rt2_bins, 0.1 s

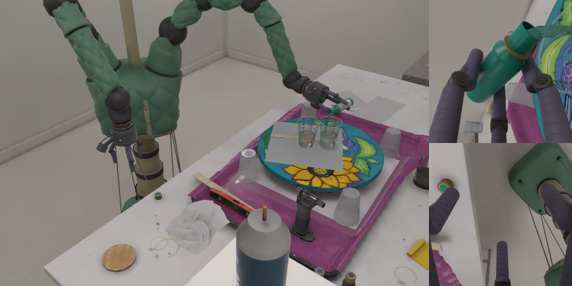R 510 13 983, 0 1 -100, -20 -98 -1, 89. L 395 795 1081, 79 60 -14, 38 -66 -65, 43. Camera 1641 244 1804, -83 5 -56, 8 100 -3

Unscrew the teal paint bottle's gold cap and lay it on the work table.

0 121 116 134 128 129 114 16 128 128 128 128 128 128 161
